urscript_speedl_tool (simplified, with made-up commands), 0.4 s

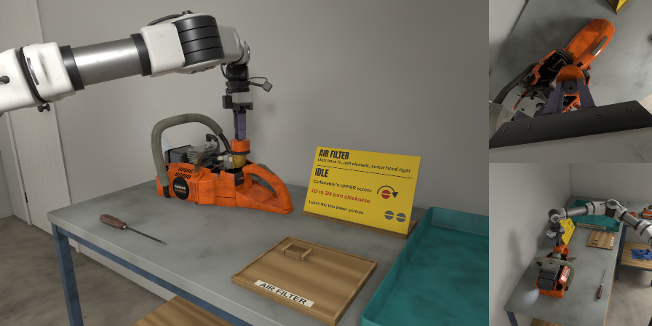R -18 159 985, 0 100 0, 31 0 -95, 26. Base. Camera 364, -1 24 97, 100 4 0

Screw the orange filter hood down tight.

speedl(in_tool([0.000, 0.000, 0.000, 0.00, 0.00, 2.09]), a=5)
rq_move(213)
set_base([0.000, 0.000, 0.000])
